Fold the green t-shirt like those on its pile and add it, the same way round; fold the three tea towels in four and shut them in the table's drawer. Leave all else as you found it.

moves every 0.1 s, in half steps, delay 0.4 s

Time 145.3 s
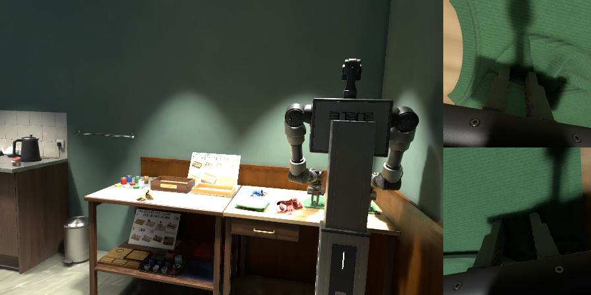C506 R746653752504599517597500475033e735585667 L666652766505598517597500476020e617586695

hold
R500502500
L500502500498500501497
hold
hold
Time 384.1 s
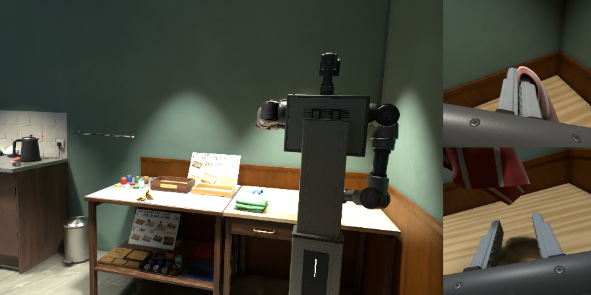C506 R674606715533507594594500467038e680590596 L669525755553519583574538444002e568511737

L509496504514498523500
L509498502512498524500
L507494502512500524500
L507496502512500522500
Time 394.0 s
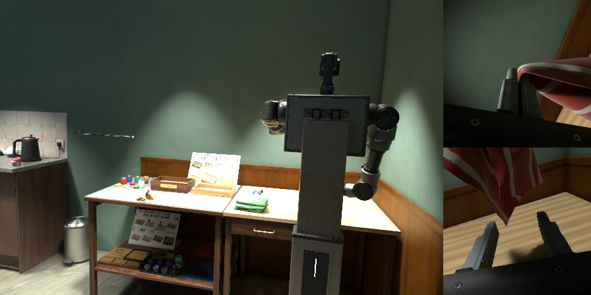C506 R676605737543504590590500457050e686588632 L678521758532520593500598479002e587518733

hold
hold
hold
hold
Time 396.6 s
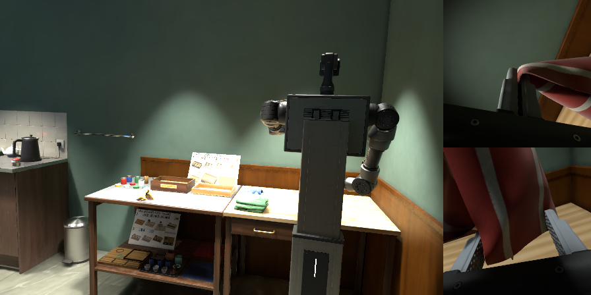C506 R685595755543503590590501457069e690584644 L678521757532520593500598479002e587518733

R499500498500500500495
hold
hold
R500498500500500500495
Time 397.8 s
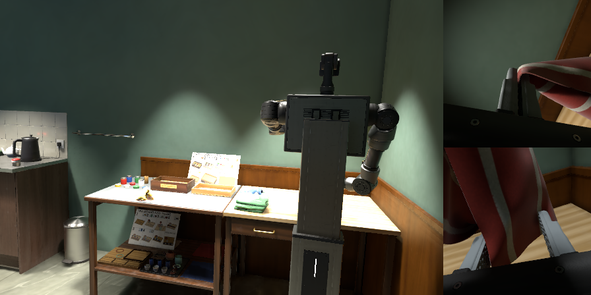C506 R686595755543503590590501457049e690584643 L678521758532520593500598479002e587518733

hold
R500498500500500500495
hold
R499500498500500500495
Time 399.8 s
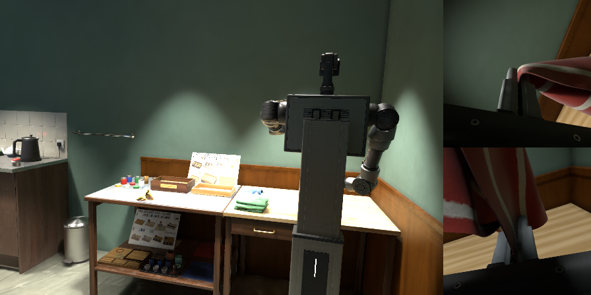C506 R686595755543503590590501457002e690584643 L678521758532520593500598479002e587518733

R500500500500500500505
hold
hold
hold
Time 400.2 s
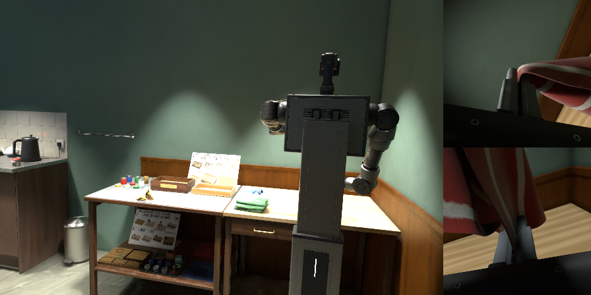C506 R686595755543503590590501457002e690584643 L678521758532520593500598479002e587518733

hold
hold
hold
hold
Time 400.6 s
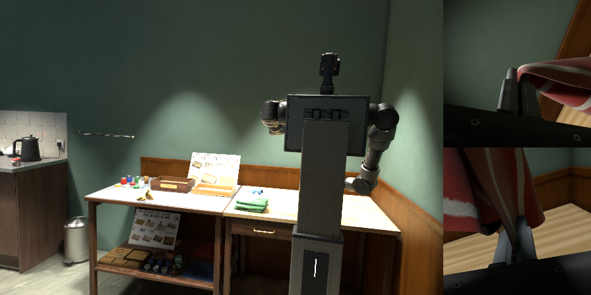C506 R686595755543503590590501457002e690584643 L678521758532520593500598479002e587518733

R500500500499498498500
R500500506495496495500
R499502513487494491500e505500497
R499500519482490486500e505502495
R499498519477486481500e510504491
R501492518471482475500e518502491
R500486516467478467500e521502492
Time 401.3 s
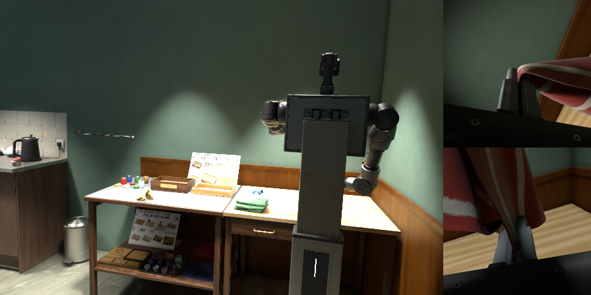C506 R685595756542504591591499458002e691584644 L678521758532520593500598479002e587518733

R500480515466476464500e519500495
R503476510462472458500e520500499
R507470504463470452500e519498501
R510464499464468448500e518496506
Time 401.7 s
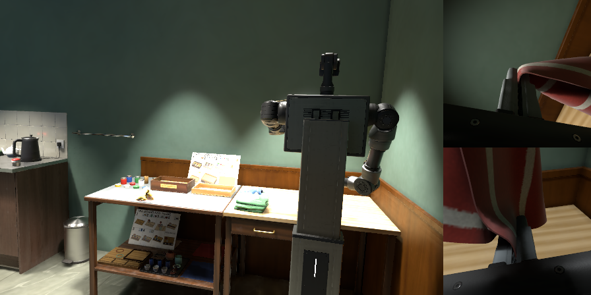C506 R685595760535514593593480468002e693584642 L678521758532520593500598479002e587518733

R515460494465468445500e519494509
R519456487468466440500e525492510
R525452479472462439500e533494506
R534442471475456434500e543494497
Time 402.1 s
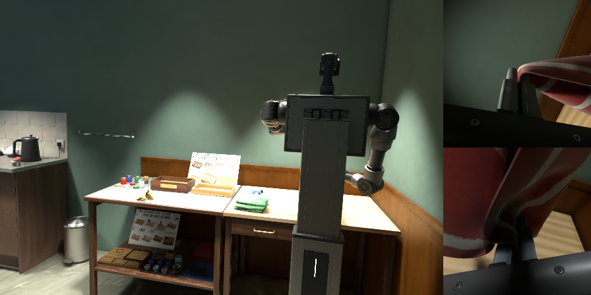C506 R686591762525528593588453491002e697584642 L678521758532520593500598479002e587518733

R542440462481456437500e546498486
R538448463489464451500e531502477
R529464470496476468500e512506476
R519476478499484480500e495508481
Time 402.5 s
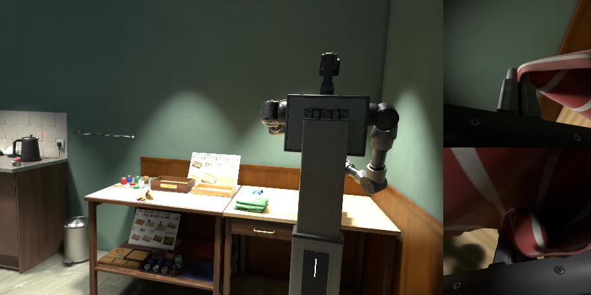C506 R690581759517543589555421528002e702583643 L678521758532520593500598479002e587518733

R513484486499488488500e488508487
R510488489500492492500e487506491
R508492492498496494500e490504494
R505496495
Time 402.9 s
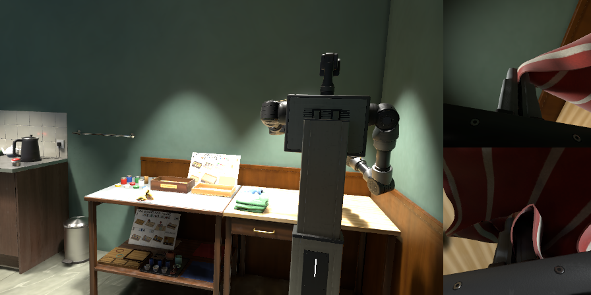C506 R697571752510547588515412545002e709583639 L678521757532520593500598479002e587518733

hold
R500500500
hold
hold
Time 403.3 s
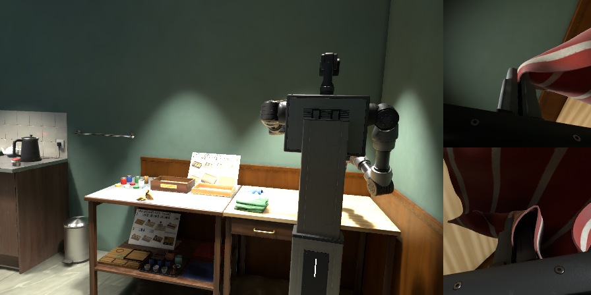C506 R700568749508547588505412547002e707584637 L678521758532520593500598479002e587518733

hold
hold
L489508505
L474516511496502501500
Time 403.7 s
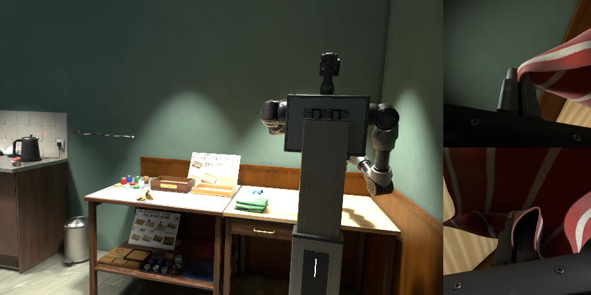C506 R700568749508547588505412547002e706584637 L678521758532520593500598479002e587518733

L458528515494504502500
L449534518492504502500
L443538519492504502500
L444540517492504502500
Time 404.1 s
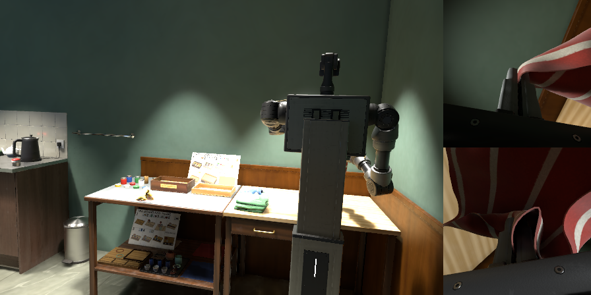C506 R700568749508547588505412547002e706584637 L677522758532520593500598479002e587518733

L445540512492502502500
L445540510492502502500
L446542508492504502500
L446544506492504502500
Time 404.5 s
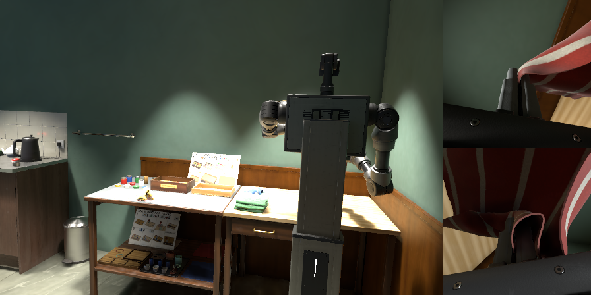C506 R700568749508547588505412547002e706584637 L667528761535525590498597474002e575524734

L445546504490504503500
L446546500490504503500
L449548495492504502500
L450546492492504502500
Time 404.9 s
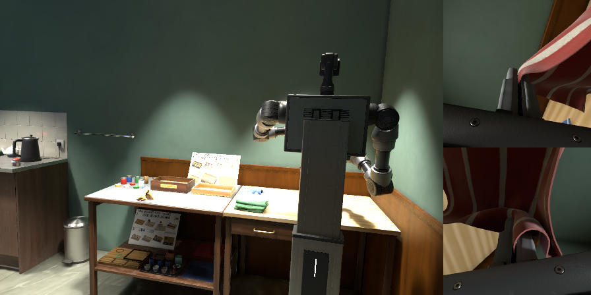C506 R700568749508547588505412547002e706585637 L656537764536530588496595469002e561530733

L452548490493504504500
L452554484490506503500
L450546484492506502500
L453552479490506503500
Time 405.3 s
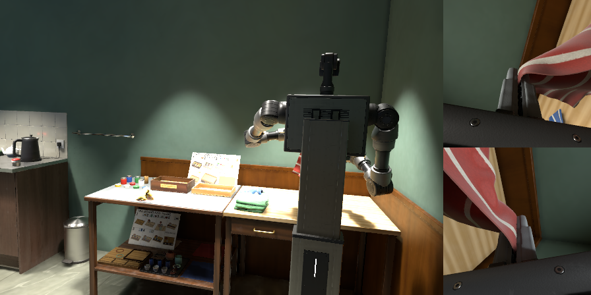C506 R700568749508547588505412547002e706585637 L645547764538536585494593463002e548537728

L464538482492504502500
L476528486
L488516493
L497504497e495500497
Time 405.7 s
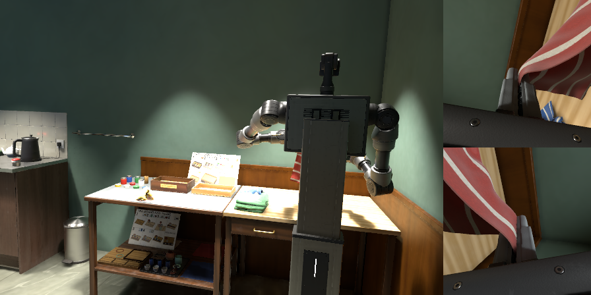C506 R700568749508547588505412547002e706584637 L635557761541542581490590458002e535539724

Le500512494
Le501506498
L499494502500500500500e501496502
L500500500
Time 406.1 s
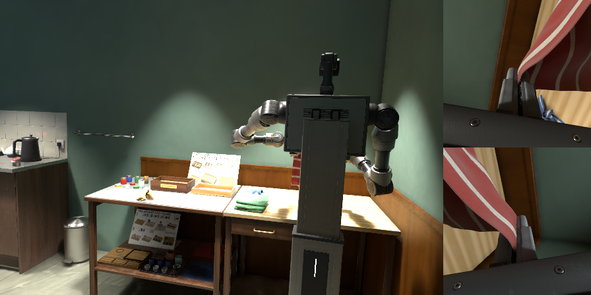C506 R700568749509547588505412547002e706584637 L629562758542545579489589455002e529538722

hold
hold
hold
hold
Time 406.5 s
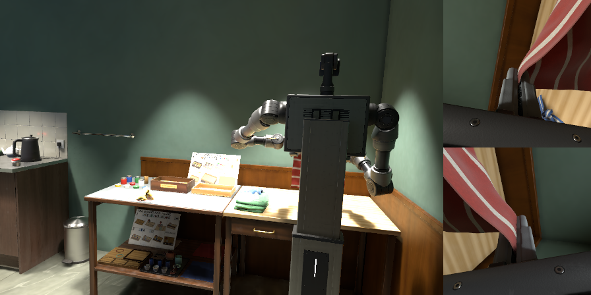C506 R700568749509547588505412547002e706584637 L629563758542545579489589455002e529539721

hold
hold
hold
hold
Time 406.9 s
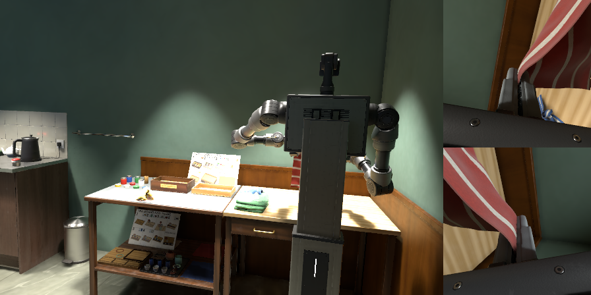C506 R700568749509547588505412547002e706584637 L629563758542546579489588455002e529539721

hold
hold
hold
hold
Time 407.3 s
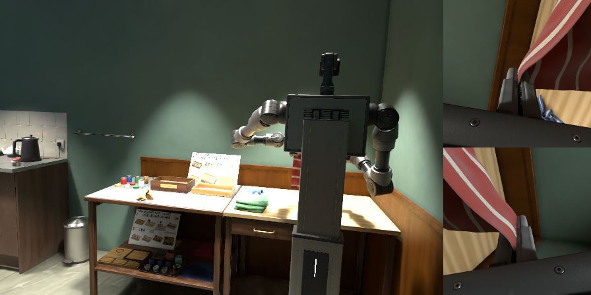C506 R700568749509547588505412547002e706584637 L629563758542546579489588455002e529539721

R500508492 L502508491500502500500e500482508
R499516482 L499516482498504499500e499464519
R499524471499500502500 L495524474496504499500e502456524
R499530463497502505500 L496532468496506499500e514470521
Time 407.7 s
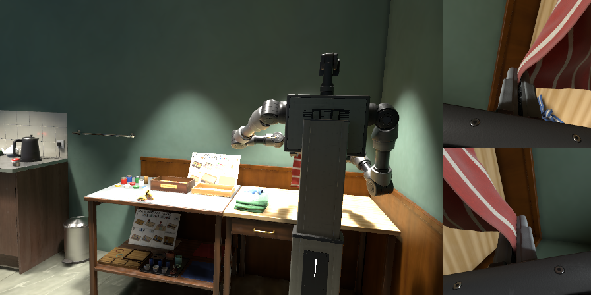C506 R700568749509547588505412547002e706584637 L629563758542546579489588455002e529539721

R498534461497502505500 L495538464496506499500e519496509
R498534461497502503500 L493536467495504497500e515522496
R498532461497502505500 L494534469495504497500e509538485
R498532461497502505500 L496534468495506497500e501538481
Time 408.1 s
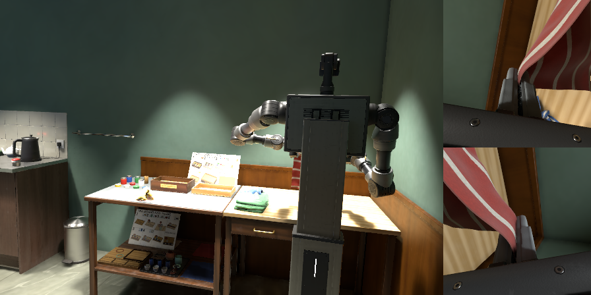C506 R700571746508548588505412547002e707586633 L629565755544546577488588454002e529533724

R500534461497502505500 L495536466495506497500e496538478
R499534463497502503500 L495534466495506497500e494534479
R497534464497502503500 L495534466496504499500e494534479
R495536464494500502500 L493536467496504499500e494532477
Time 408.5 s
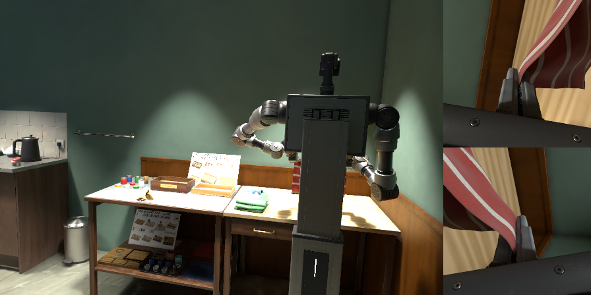C506 R699578738508550586509413549002e706588624 L628573748547549573487586451002e532536724

R493536465494500502500 L491536465496504499500e492530477
R491536465 L491536465495504497500
R491534465496500501500 L491534467495504497500
R491534467496500501500 L492534469496502499500
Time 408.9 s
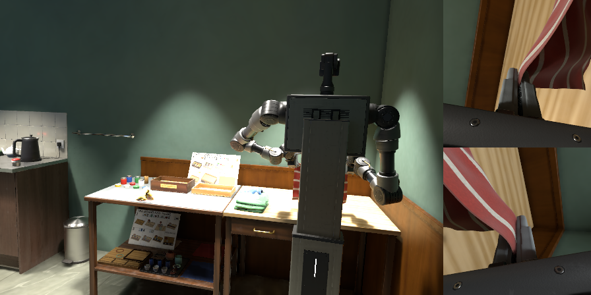C506 R699585730508552585512415551002e705590614 L627580741551551569486585448002e530543720

R493536475494500502500 L494534477494502500500
R497536488494500502500 L499534490494502500500
R505534511494500502500 L505532511494502502500
R508534531494500502500 L509532527495500503500
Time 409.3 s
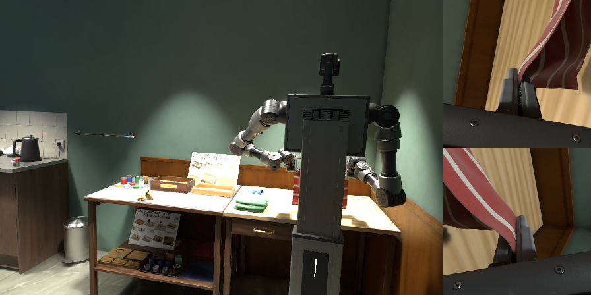C506 R697592723507555583513417553002e704590605 L625588734554552566486583446002e529548715

R510532539492500502500 L510530539493498504500e510450539
R510532537492500502500 L510530539493498504500e512452536
R510530537492500502500 L508528537493498504500e512458530
R509530535494500502500 L507530533493500504500
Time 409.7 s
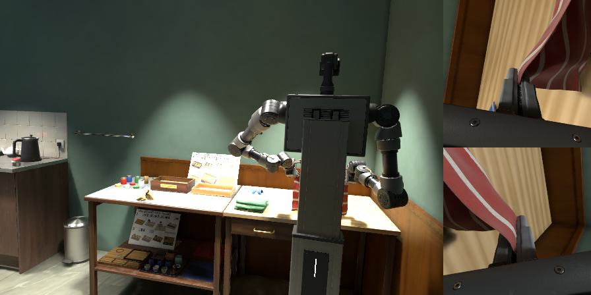C506 R696599720507558581514419556002e704590602 L625595732555554564485581443002e528548714

R509530535494500502500 L509530535493500504500
R508532537494500502500 L510530539493498504500
R509528541494500502500 L509528541493498504500
R511528541494500502500 L509524543493498504500
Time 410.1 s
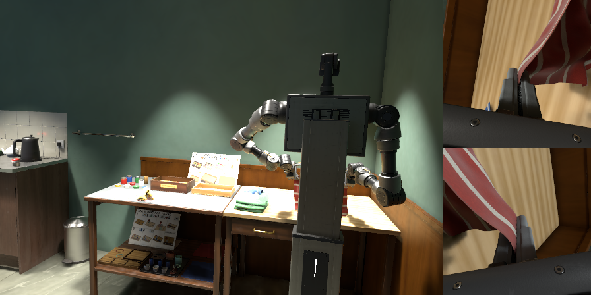C506 R699606729506562578515422561002e706590610 L627601740552558562484578440002e530540721

R513524540494500502500 L511522541495498503500
R510524539494500502500e491496544 L510524539495498503500e526494512
R510524539494500502500 L511524541495498503500
R511524541494500502500 L511524543495498503500
